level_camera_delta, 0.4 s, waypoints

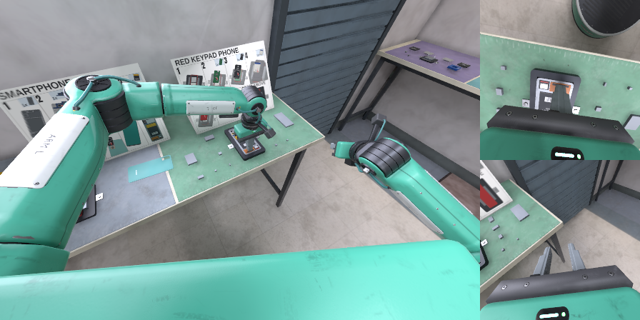R 351 449 408, 9 65 76, 99 -1 -11, 34. L 37 511 461, 0 100 0, -88 0 -47, 0. Base. Camera 1387, 0 79 61, 100 0 0

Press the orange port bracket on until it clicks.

R500500500 L500505499500500500500
